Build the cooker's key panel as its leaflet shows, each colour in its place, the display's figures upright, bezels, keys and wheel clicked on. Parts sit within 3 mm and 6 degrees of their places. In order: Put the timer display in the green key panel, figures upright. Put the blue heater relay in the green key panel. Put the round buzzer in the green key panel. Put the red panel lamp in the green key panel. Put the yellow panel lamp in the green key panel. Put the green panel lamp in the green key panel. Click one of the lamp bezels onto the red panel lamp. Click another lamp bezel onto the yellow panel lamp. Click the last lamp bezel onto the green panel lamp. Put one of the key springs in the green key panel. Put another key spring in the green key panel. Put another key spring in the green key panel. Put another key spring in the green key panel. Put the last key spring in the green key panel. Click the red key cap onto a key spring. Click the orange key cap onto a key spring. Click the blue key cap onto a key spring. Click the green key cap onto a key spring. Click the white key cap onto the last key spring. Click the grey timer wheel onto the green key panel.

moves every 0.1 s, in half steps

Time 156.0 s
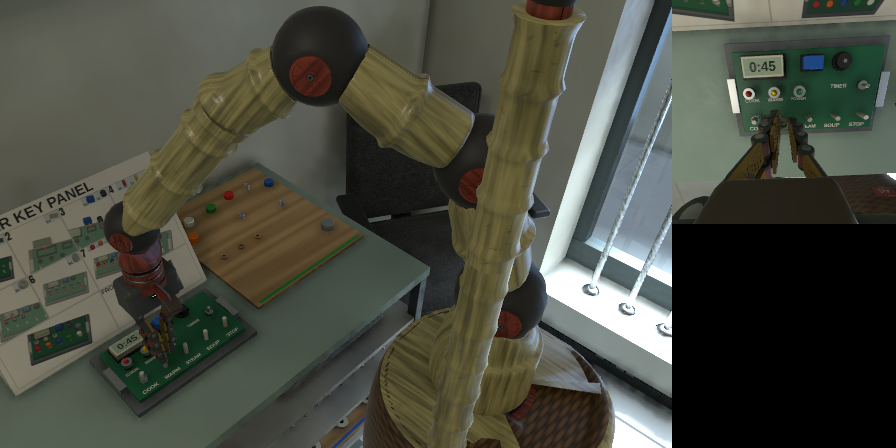C539 R427718429500600500570500572011e499573415

R500502493
hold
hold
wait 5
R504498502
R504500502
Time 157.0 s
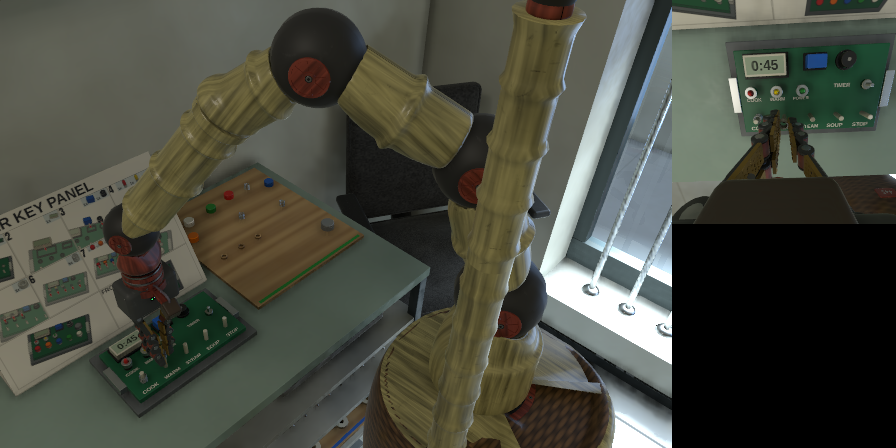C539 R426718429500600500570500571011e499573415

R503504500
R503504500
R503504500
hold
hold
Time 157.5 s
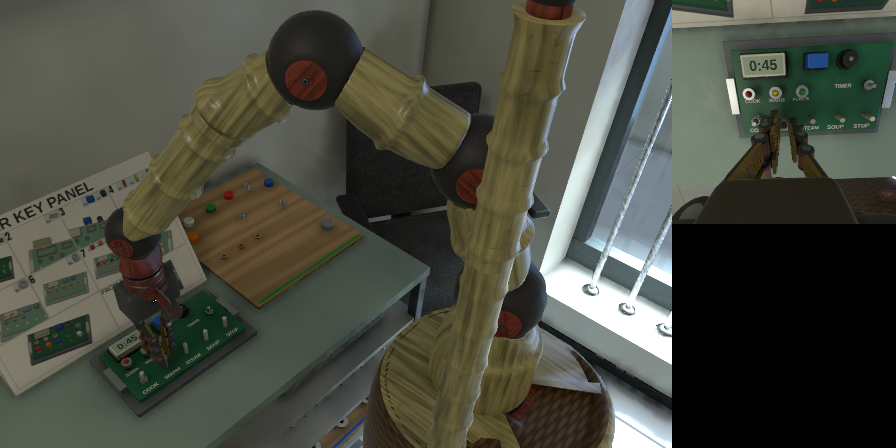C539 R426720429500600500570500571011e498574416

hold
R504504499
R504510499
R503518500
R500520500
